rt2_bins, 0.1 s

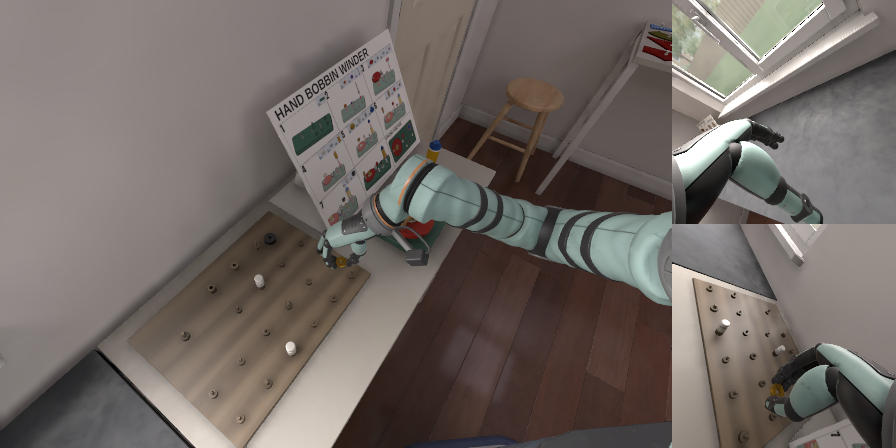R 355 -433 114, 1 0 -100, 99 -13 1, 14, tips 13 26 104, 20 52 106, 6 53 105. L 537 159 319, 0 0 -100, -100 0 0, 81, tips 13 10 103, 18 -89 104, 3 -90 105. Base. Camera 402 -136 612, -7 -60 -79, -100 8 3

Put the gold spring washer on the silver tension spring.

0 113 117 128 128 128 123 255 128 128 128 128 128 128 128 128 128 128 128 128 128 128 128 0 128 128 128 128 128 128 128 128 128 128 128 128
